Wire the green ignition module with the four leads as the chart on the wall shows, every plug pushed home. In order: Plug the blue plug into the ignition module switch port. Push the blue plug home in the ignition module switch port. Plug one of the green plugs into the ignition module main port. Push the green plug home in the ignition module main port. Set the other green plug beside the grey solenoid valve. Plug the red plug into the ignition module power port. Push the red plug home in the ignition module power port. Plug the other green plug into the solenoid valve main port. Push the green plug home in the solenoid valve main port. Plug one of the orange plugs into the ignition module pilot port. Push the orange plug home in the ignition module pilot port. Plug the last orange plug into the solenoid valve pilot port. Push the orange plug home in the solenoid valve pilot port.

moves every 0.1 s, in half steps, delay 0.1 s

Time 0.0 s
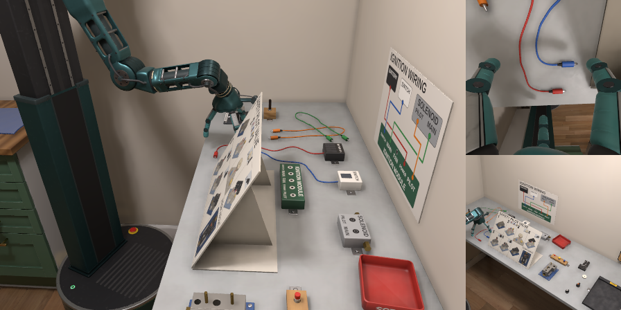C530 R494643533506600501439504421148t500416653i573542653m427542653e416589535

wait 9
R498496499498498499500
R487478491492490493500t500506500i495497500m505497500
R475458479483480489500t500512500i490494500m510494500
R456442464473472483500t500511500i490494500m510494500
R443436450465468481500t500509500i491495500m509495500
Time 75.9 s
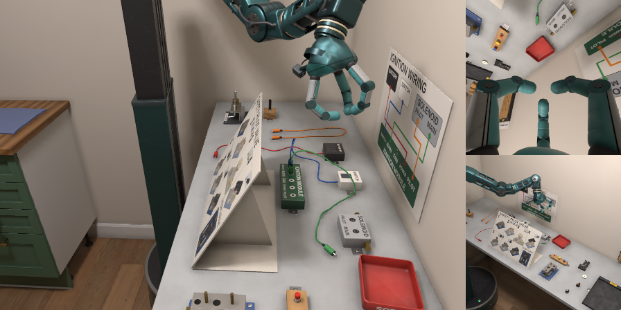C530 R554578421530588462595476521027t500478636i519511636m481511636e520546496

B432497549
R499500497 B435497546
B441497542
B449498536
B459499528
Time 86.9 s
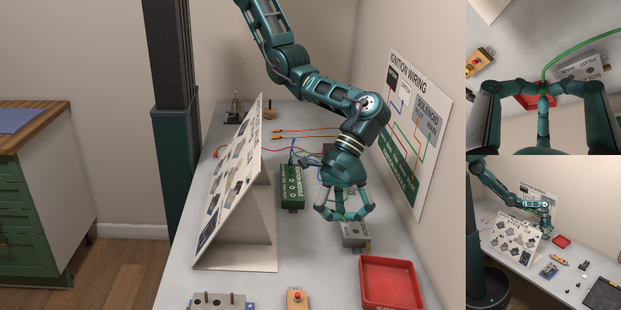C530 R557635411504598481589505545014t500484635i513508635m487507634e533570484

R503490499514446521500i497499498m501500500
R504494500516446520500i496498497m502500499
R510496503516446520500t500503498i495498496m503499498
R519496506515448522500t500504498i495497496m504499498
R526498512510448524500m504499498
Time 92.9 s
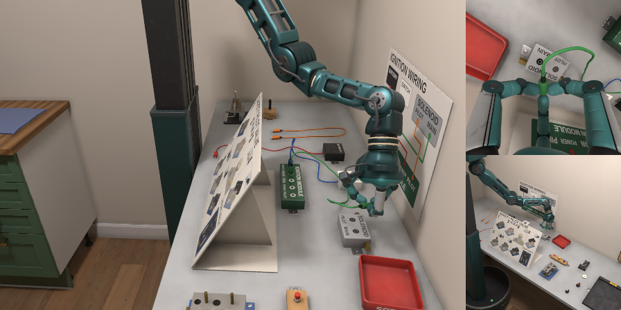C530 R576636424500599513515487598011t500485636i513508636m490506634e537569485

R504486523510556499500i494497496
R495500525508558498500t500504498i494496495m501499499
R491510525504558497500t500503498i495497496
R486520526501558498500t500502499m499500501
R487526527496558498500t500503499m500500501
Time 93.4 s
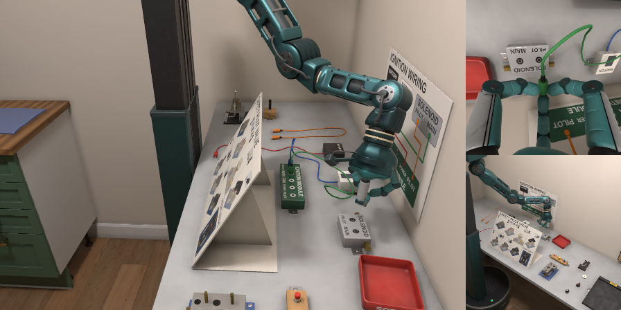C530 R576635430511598517561480577010t500485636i513508636m491505633e539566484

R486528529495558497500t500504498i494496495m501500500
R489530533492558498500i493496495m502499499
R495530534489558499500t500505497i492495494m502499498
R501528535485556499500
R511524538480554498500
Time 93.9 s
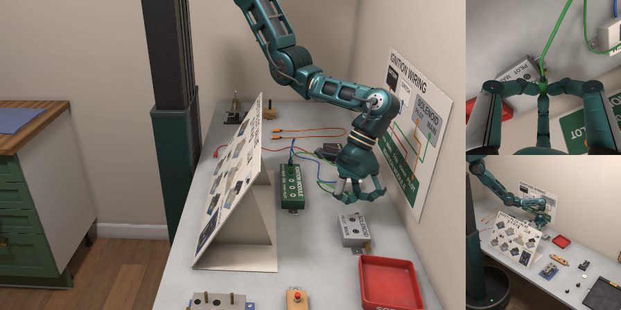C530 R574642437518598502591482538010t500485636i513507636m492505633e536573491

R519522540478552499500t500504497i493496494m501500500
R525524537478544499500t500503498i493496495m499500501
R527528533479536500500i494497495
R521534525487522499500m499501501
R511534513492512498500
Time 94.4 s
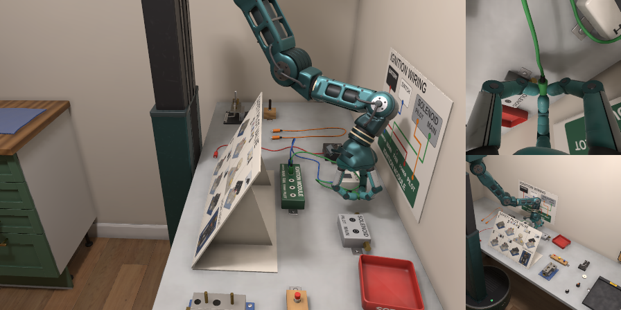C530 R579649446515596476599486503010t500485636i513507636m491505633e537577500

R504524505
R502508501
hold
hold
R500518500
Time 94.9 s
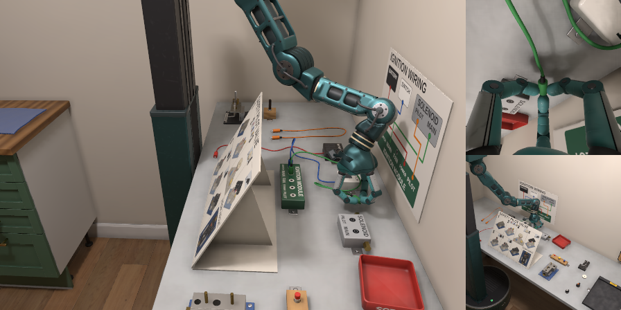C530 R580653447515595474599485500010t500485636i513508636m491505633e539576501

R500534500499502502500t500502499
R500534500
R502522501500500500500t500503499m501500500
R500514500t500502499m500501501
R500506500
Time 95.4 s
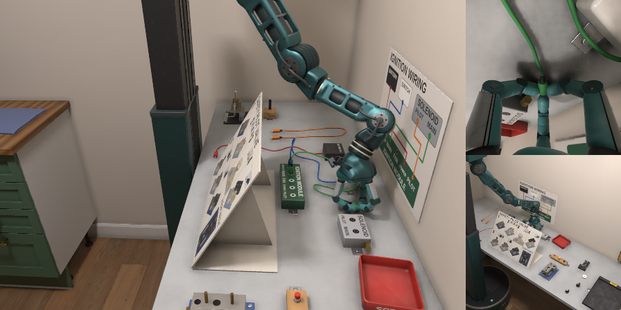C530 R580659447514595474599485500010t500485636i513508636m491505633e542574499

R500502500
hold
hold
hold
Rt500501499i497498498
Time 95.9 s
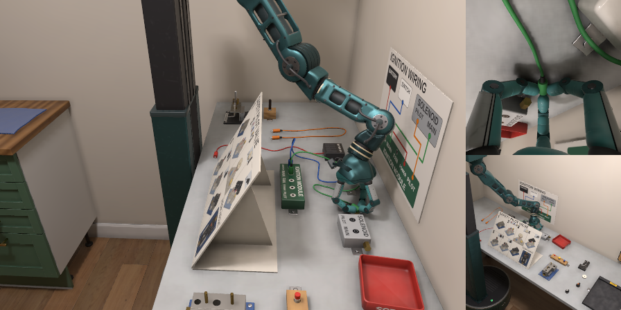C530 R580660447514595474599485500010t500485636i513508636m491505633e542573498

Rt500500501i499500500
Rt500499500i501501500m499501500
Rt500498500i502501500m498501500
Rt500497500i502501500m498501500
Rt500497500i503501500m497502500
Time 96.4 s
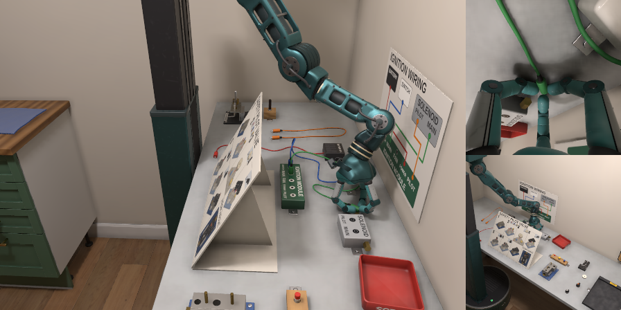C530 R580660447514595474599485500014t500483636i515508636m490506634e542573498

Rt500495500i504502500m494503501
Rm494503502
Rt500498500m495503502
hold
Rt500501500m498501501
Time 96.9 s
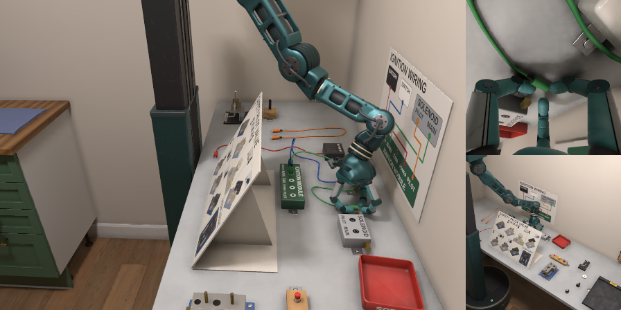C530 R580660447514595474599485500025t500478637i519511636m483510635e542573498

hold
R499498502495500497500
R497498505486500492500
R495498509477500488500
R495498509474500486500
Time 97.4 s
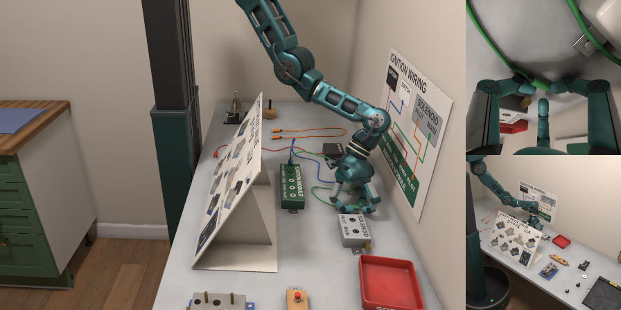C530 R580660447517593468598482500026t500479637i519511636m482510636e539576501

R495498509474500486500
R495502509475500487500
R496504507481500489500
R498502504489500494500
hold
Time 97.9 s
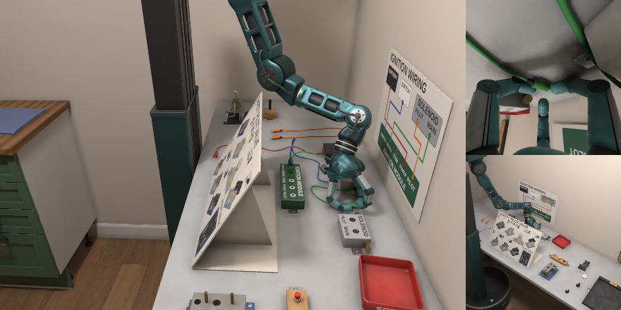C530 R579659449527582450596472505025t500479636i518511636m482510636e529584512

Ri500500501
R498504499
R498500499
R498492499t500499500
R503482499
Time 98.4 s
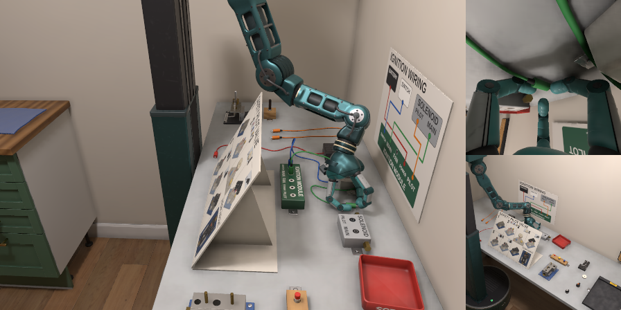C530 R579658449527582450596471505025t500479637i518511637m482510636e528585513

R505470498
R513458501
R521446500t500501500
R530438498
R534434496
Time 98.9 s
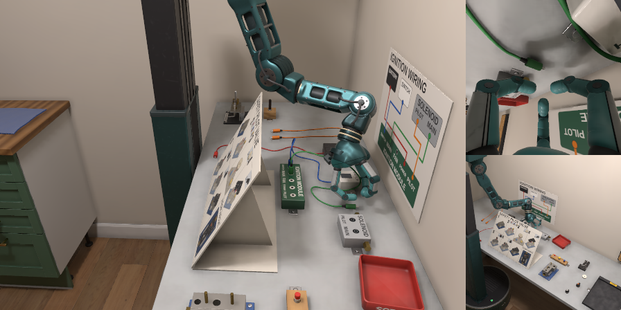C530 R582648449527582450596471505026t500479636i518511637m482510636e528585513

R527448497
R514474499
hold
hold
hold
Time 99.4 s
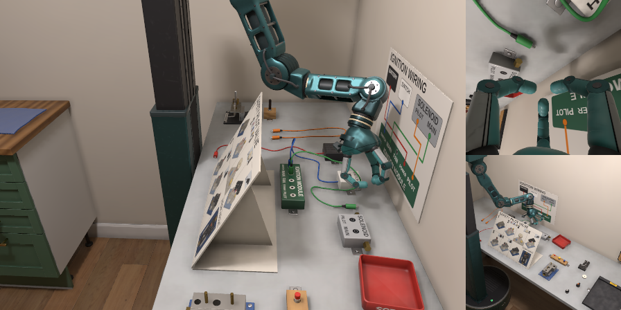C530 R587640448527582450596472505025t500479636i518511637m482510636e531583512

R504486518488506498500
R508470536478512495500
R509458550472516489500
R508454552470516484500
R502454554473516478500
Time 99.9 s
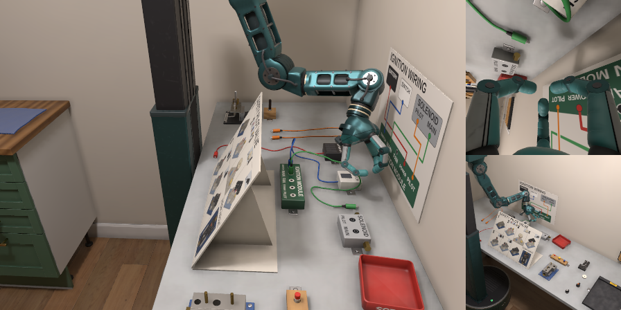C530 R588633455526572435594467502025t500479636i518511637m482510636e529585517

R499456552475518475500
R495458547479518472500
R493462546485518469500
R491468545490518467500
R488472546493518467500
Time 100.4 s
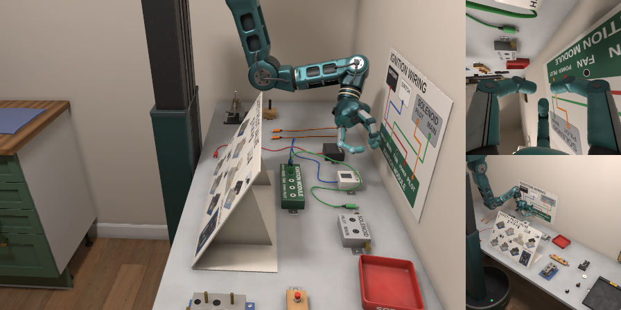C530 R587622468529551419584445496025t500479636i518511637m482510636e521588526

R488476543496516466500
R486478542500516463500
R484484541504516463500
R483486543508516465500
R481488547509516466500
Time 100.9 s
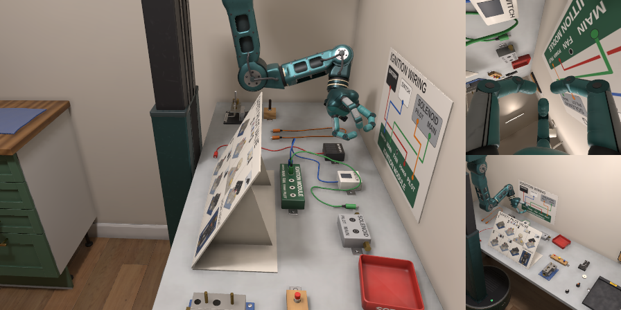C530 R584616479531541414561422485025t500479636i518511637m482510636e513590529

R477492551511516467500
R473498558516516467500
R468502562519514469500
R459510571522516473500
R451520578526516478500
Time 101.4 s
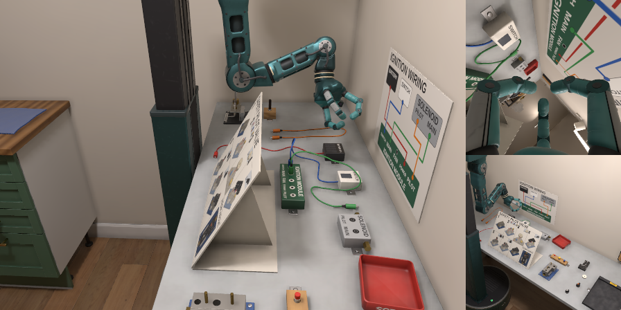C530 R577615494531544416534412467025t500479636i518511637m482510636e503591530

R442530580529516484500
R434536578530514491500
R428538573529514497500
R423538565526514503500
R424536556524514506500
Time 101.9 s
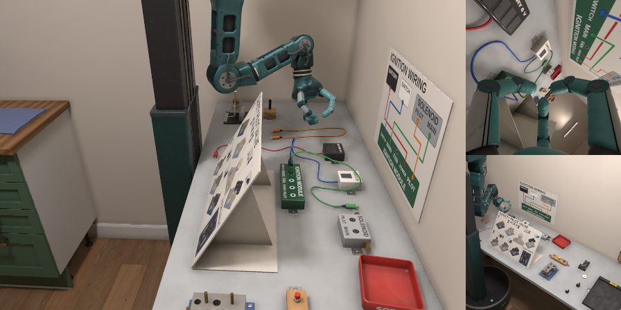C530 R560623514525560424519420443025t500479636i518511637m482510636e490590527

R431530547520512509500
R458518527512508507500
hold
R497502501
hold
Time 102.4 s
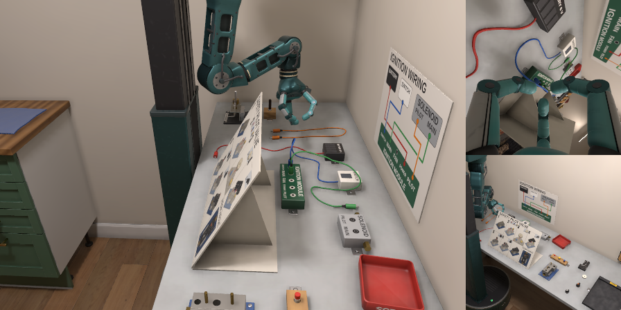C530 R549628522517570430517428433025t500479636i518511637m482510636e484589522

R500500500
B499500499
B495500489
B486500472
B479501456
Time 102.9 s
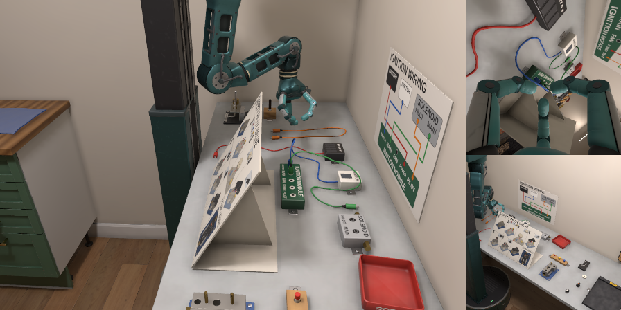C530 R548629521516570430516428432025t500479636i518511637m482510636e483589522

R494498499 B477501452
B482501462
B490500481
hold
hold
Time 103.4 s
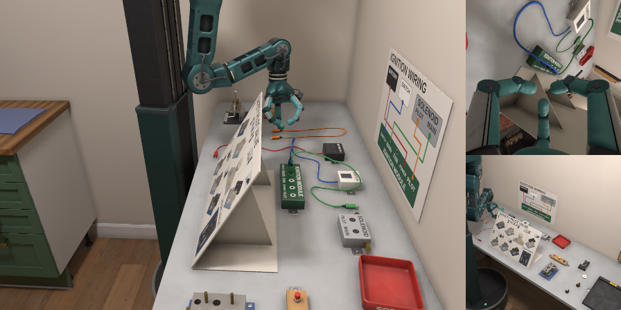C530 R536628514508570429508428431025t500479636i518511637m482510636e473589523

hold
hold
hold
R502476526500498488500
R508454552501496478500
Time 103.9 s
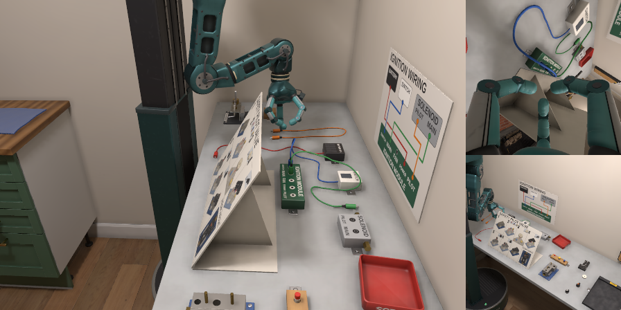C530 R537628515508570429508428431025t500479636i518511637m482510636e473589523

R495446572507496474500
R469454574514496478500
R436472563517492489500
R411490547517490502500
R401508528512486516500
